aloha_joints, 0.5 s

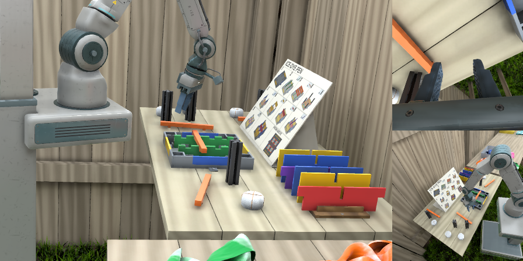R joints -7 29 -12 126 28 40 24, 416 24 94, -18 21 -96, -78 -62 1, 40. Torso joints 544. Base. Camera -481 -1554 544, 50 82 -28, 86 -50 8
[-0.126, 0.508, -0.217, 2.207, 0.487, 0.701, 0.413, 0.36, 0.544, 0.000, 0.000, 0.000]

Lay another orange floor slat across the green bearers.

[-0.238, 0.684, -0.115, 2.019, 0.420, 0.811, 0.304, 0.36, 0.544, 0.000, 0.000, 0.000]
